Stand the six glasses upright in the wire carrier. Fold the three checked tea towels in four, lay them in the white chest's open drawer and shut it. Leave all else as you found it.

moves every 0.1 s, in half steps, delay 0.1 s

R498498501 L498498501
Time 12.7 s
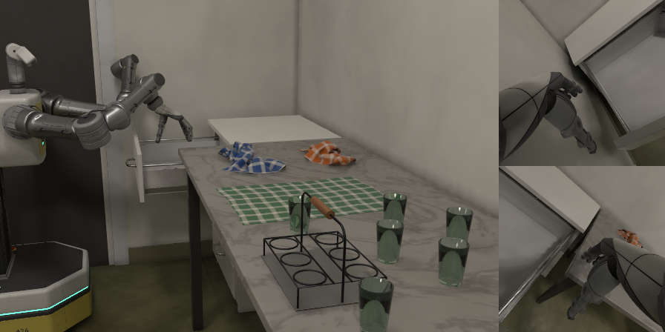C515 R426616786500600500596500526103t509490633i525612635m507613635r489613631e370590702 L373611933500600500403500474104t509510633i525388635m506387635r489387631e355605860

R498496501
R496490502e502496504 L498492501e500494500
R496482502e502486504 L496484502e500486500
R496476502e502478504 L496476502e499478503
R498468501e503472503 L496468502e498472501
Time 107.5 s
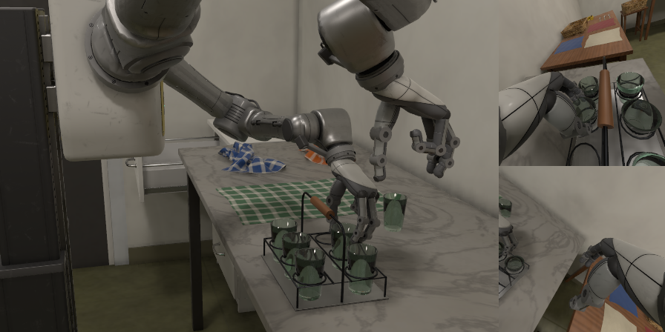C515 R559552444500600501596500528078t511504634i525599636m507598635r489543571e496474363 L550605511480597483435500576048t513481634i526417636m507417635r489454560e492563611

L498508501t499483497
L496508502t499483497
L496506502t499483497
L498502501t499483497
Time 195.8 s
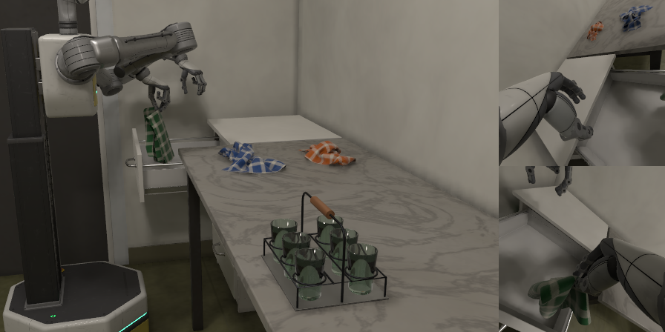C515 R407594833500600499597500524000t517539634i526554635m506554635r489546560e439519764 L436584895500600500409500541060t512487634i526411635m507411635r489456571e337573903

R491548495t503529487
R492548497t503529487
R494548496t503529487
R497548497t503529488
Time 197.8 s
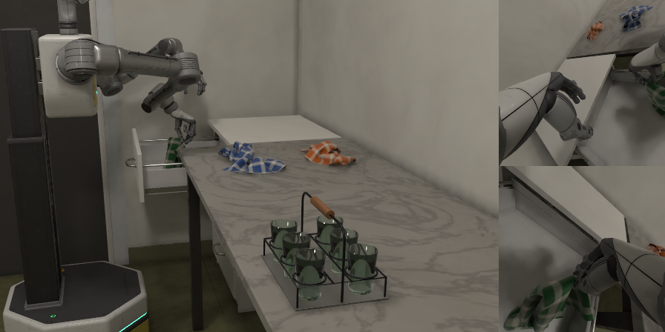C515 R434630840496600498597504525000t517539634i526554635m506554635r489546560e444545757 L436584895500600500409500541060t512487634i526411635m507411635r489456571e337574903

R532528503t503529487
R526522504t503529487
R519516505501500502500t503529488
R513510501t503529488
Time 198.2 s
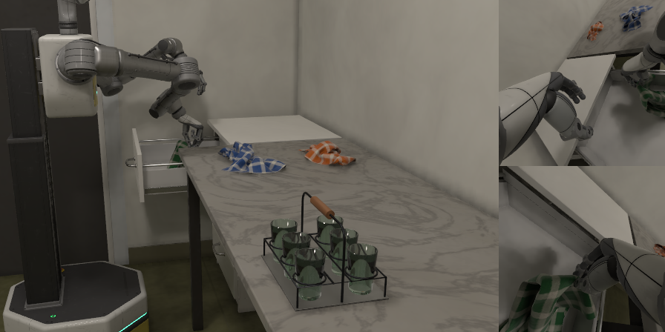C515 R441636842495600498597505525000t517539634i526554635m506554635r489546560e443549757 L436584895500600500409500541060t512487634i526411635m507411635r489456571e337574903

Rt503529488
Rt503529487
R499498498t503529487
Rt503529487
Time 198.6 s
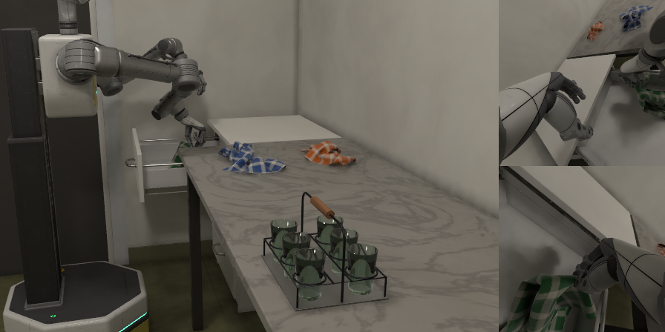C515 R443638842494600498597506525000t517539634i526554635m506554635r489546560e443550757 L436584895500600500409500541060t512487634i526411635m507411635r489456571e337574903

Rt503529487
Rt503529488
Rt503529488
Rt503529488
Rt503529487
Rt503529487
Rt503528489i496488495m500487493
R504504498t503523491i496490496m500489494
R509510500t502520493i496491496m501490495
R516518502t502518494i497492497m501492496
R521524504t502517495
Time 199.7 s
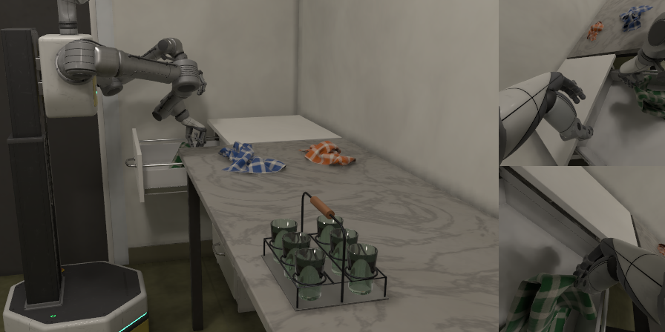C515 R444639842495600498597506525000t517539634i525555635m507553635r489546560e443551757 L436584895500600500409500541060t512487634i526411635m507411635r489456571e337574903

R521528504t502516495m498492496e489546494
R521528504501500502500t502516495i498493497e487558490
R520530502t502515495e485556491 L498498496
R520532502t501515495e484544498
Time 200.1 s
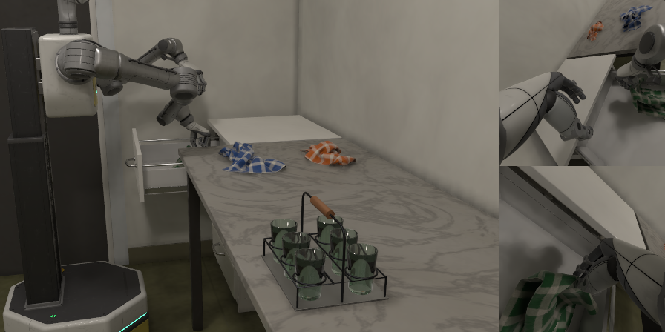C515 R448645844494600498597507525000t517539635i526555635m507554636r489546560e441559756 L436584895500600500409500541060t512487634i526411635m507411635r489456571e337573903

R519532503t501514496i498493498
R519532503t501514496m499493497
R516532502501500502500t501514496
R516532502t502515495
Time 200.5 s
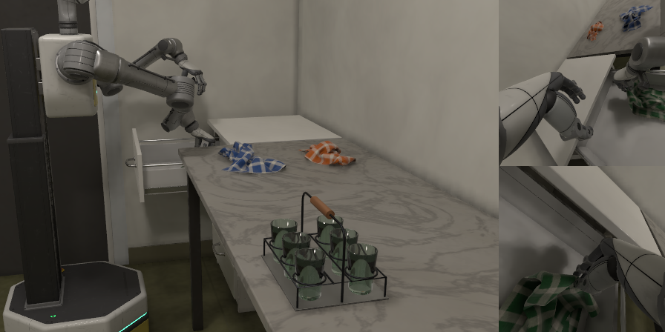C515 R453653845493600498597507525000t517539635i526555636m507553636r489546560e438566756 L436584895500600500409500541060t512487634i526411635m507411635r489456571e337574903

R516532502t502515495m499493496
R513532501t502515495
R511534500t502514495
R511534500501500502500t502514495
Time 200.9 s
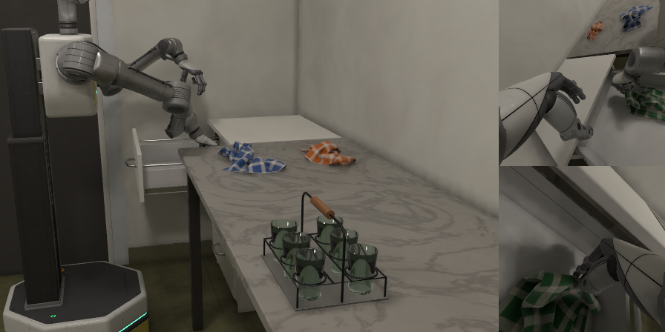C515 R456660846492600498597508525000t517539635i526555636m506553636r489546560e434571757 L436584895500600500409500541060t512487634i526411635m507411635r489456571e337574903

R509532500t502514496
R507528501t502514496m500493497
R504524500t502514496
R504518498t502514496e479510516
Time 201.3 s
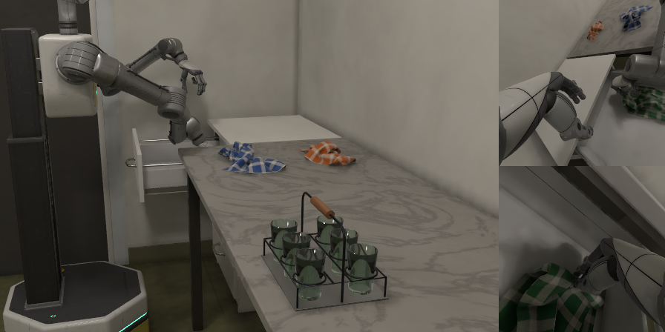C515 R459668846491600498596510525000t517539635i526555636m506553636r489546560e429576759 L436584895500600500409500541060t512487634i526411635m507411635r489456571e337574903

R504508498t502514495
R501500497500500500500t502515495
R498498496t502515495
Rt502514495
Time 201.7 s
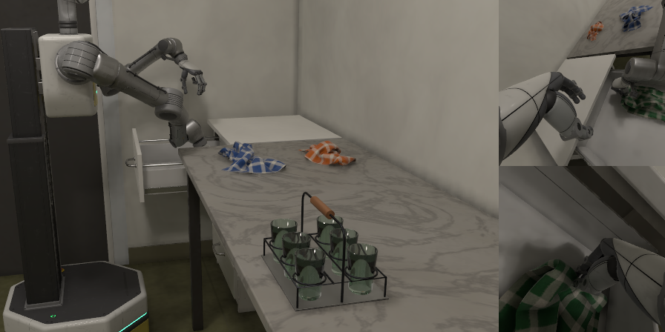C515 R459670846491600498596510525000t517539635i526555636m506553636r489546560e427577761 L436584895500600500409500541060t512487634i526411635m507411635r489456571e337574903

Rt502514495
Rt501511497i499497499m500497498r500499501
Rt500501499i501509501m500508499r500499505
Rt499493500i500514500m500517500r500496508
Rt498491500i500516500m500517500r500497508
Rt498491500i500511499m500512500r500499506
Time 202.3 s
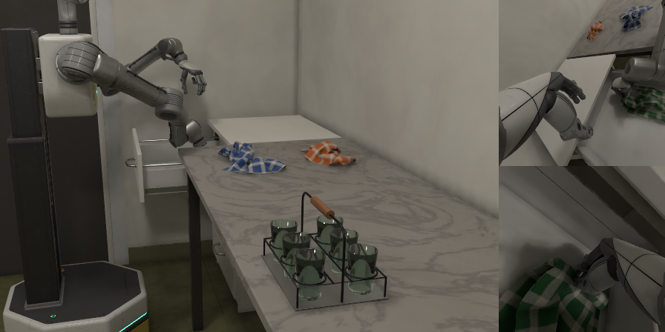C515 R459670846491600498596510525006t517539634i526561636m507560635r489544565e427577761 L436584895500600500409500541060t512487634i526411635m507411635r489456571e337574903

Ri500505499m500504500
Rt500499500i500501499
Rr500500501
R497480497
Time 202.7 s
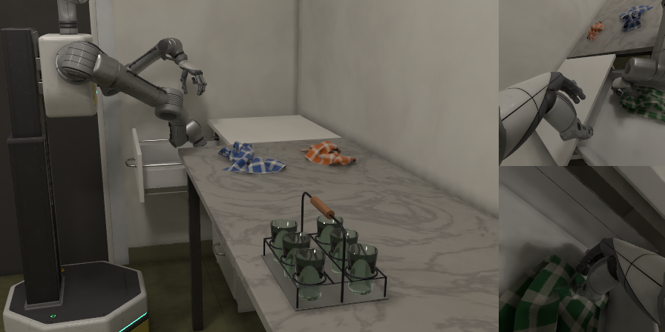C515 R459670846491600498596510525025t515530634i526572635m507571635r489543571e427577761 L436584895500600500409500541060t512487634i526411635m507411635r489456571e337574903

R491456495
R486434493
R481420491501500497500
R472412490500500496500e541446484
